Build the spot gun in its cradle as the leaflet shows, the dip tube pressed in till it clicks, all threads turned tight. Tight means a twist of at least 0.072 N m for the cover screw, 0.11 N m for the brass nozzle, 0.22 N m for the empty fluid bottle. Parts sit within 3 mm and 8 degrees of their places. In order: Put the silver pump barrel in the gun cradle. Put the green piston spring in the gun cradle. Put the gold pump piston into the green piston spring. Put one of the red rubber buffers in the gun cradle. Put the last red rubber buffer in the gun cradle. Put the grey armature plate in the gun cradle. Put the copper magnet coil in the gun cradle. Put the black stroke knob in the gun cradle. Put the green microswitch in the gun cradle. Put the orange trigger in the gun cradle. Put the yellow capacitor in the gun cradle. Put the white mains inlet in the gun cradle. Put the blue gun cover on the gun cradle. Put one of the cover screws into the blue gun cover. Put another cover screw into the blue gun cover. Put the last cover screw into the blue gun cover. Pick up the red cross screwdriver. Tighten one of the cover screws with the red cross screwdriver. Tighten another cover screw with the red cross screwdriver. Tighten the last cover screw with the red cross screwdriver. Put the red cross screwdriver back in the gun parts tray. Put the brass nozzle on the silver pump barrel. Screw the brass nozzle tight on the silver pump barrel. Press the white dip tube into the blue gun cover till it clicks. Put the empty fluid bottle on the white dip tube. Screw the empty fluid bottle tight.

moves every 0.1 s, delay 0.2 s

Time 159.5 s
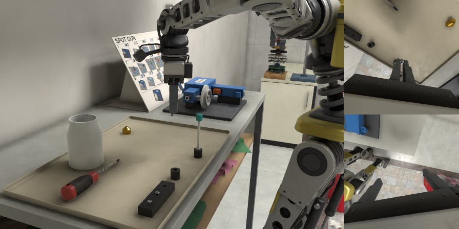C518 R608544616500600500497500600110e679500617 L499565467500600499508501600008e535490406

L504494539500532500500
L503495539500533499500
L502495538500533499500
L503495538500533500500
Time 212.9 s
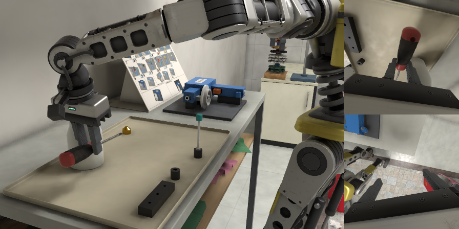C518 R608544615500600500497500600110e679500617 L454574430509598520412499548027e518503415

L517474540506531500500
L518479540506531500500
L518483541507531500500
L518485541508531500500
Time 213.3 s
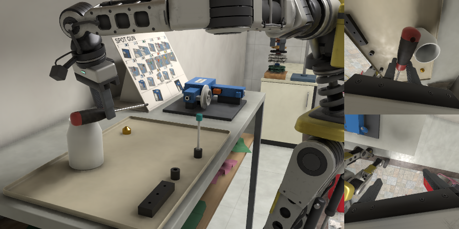C518 R608544615500600500497500600110e679500617 L461560445517596521441494580027e521501413

L518486541509531501500
L518488541510531501500
L518489540510530501500
L518490540510530501500
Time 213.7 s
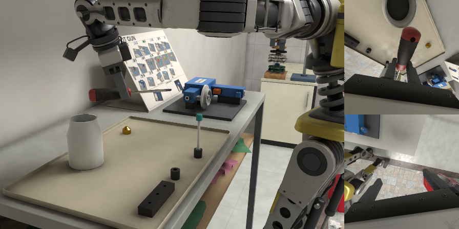C518 R608544615500600500497500600110e679500617 L470553463526594522485482597027e518503415

L518491540511530501500
L518492541512529501500
L518493541513529501500
R499498500 L518493540513529501500
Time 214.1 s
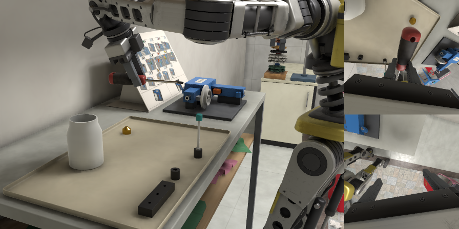C518 R608544615500600500497500600110e679500617 L478549481535591522530467589027e513506420

R495490497500497501500 L518493540514529501500
R488481493500492502460 L518494541514528501500
R474475486499483504460 L518495541515528501500
R462473480499475506460 L517495540516528501500e486507526
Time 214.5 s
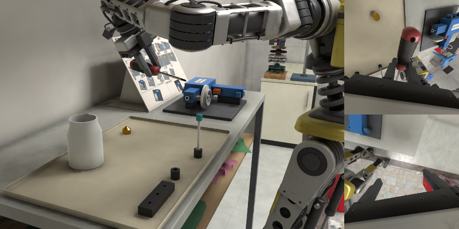C518 R607541615499600500494500600110e678500618 L487546499544587523565452559027e507510429

R456476476500471507485 L517496540517527502500
R454480475500470508500e462484508 L518496540517526502500
R453484474501469508500e460486506 L518497540517526501500
R453486475502469509500e459488503 L517497540518526501500
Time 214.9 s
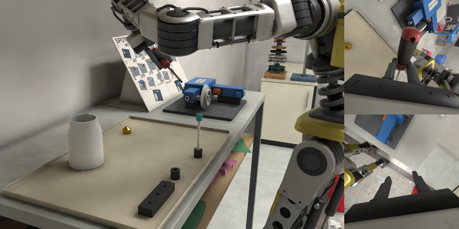C518 R590530606491600498457498590056e665494622 L495544517552582523582445514027e500514441

R453489474503470509500e460490501 L517497540519526502500
R454489474504470509500e460492499 L518497540520525502500
R454490475504470509500e460495497 L518498541520525502500
R453492475505470510500e461497495 L517499540520524502500
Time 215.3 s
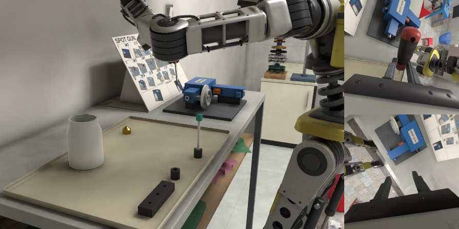C518 R568524594480598495421487560056e647488624 L503543535560577523579449465027e496519456

R453493475506470510500e460497492 L517499540521524501500
R454494475507471510500e462500491 L518500540522524501500
R454496475507471511500e463502489 L518501540523523502500
R456498477508473511500e466502488 L517502539522521502500
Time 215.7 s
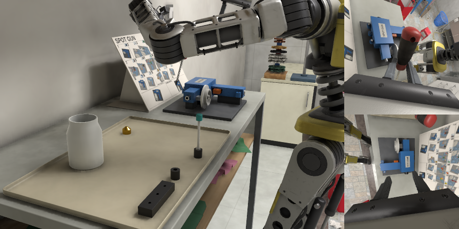C518 R548520583470595491406472517056e628486622 L511542553567571522558468425027e496523472

R466501482507480509500e475502490 L513504530517516501500
R479504488504487506500 L509505520512511501500
R488504494502493503500 L506503512508507501500
R493502497501496502500 L503502507505504500500
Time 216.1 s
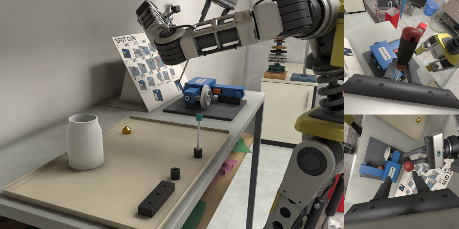C518 R531520574461591488411460480056e613486617 L518544567572566522534494406027e499526488

R497501499501498501500 L501501504
R499501500 L501500502501500500500
hold
R500500500
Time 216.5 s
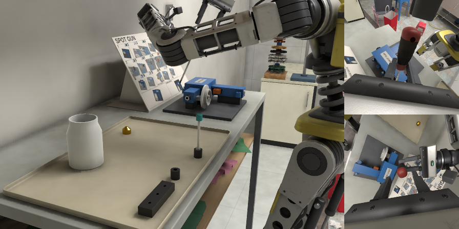C518 R528521573460591488413458474056e611487616 L519544570573564522529500404027e500528492

hold
hold
R496509498501499500500
R492518496501498499500
R489524495
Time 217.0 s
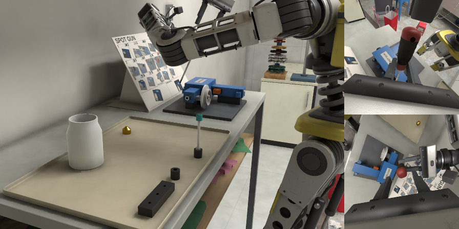C518 R528521573460591488413458474056e610487616 L519544570573564523529501404027e500528491

R489525496
R490525496
R491522497
R493515498
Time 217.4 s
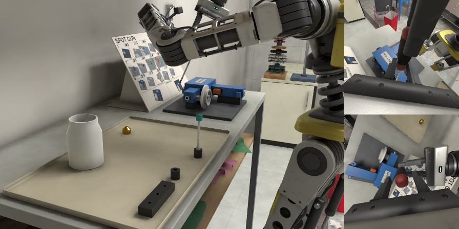C518 R523532571461591488413459472056e606492614 L519544570573564523529501404027e500528491

R496508499e497500498
R499503500
hold
hold
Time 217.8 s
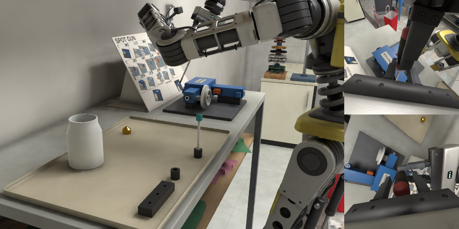C518 R520538570461591488413459472056e604495613 L519544570573564523529501404027e500528491

R500500500500500500460
R500500500500500500460
R500500500500500500460
R500500500500500500490
